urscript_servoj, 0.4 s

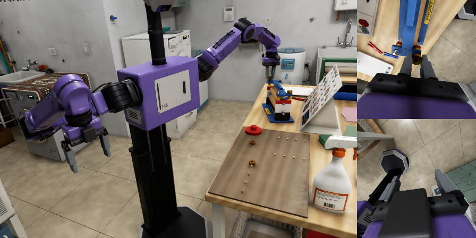R joints 114 118 96 132 -5 -163 90, 258 -460 270, 0 0 -100, 0 -100 0, 94. L joints 150 44 -81 69 48 -78 59, 163 784 201, 0 0 -100, -76 -65 0, 24. Torso joints 803. Base. Camera 908 -674 661, -68 60 -42, 69 72 -9
servoj([1.9953, 2.0566, 1.6765, 2.3108, -0.0938, -2.8520, 1.5777]) # right
rq_move(0) # right
servoj([2.6175, 0.7596, -1.4058, 1.2094, 0.8367, -1.3605, 1.0237]) # left
rq_move(189) # left
set_torso([0.803])
set_base([0.000, 0.000, 0.0000])

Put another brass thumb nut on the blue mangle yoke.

servoj([1.9947, 2.0552, 1.6769, 2.3111, -0.0938, -2.8513, 1.5789]) # right
servoj([2.6061, 0.7727, -1.3927, 1.2137, 0.8321, -1.3354, 1.0126]) # left
rq_move(211) # left
set_base([0.000, 0.000, 0.0003])
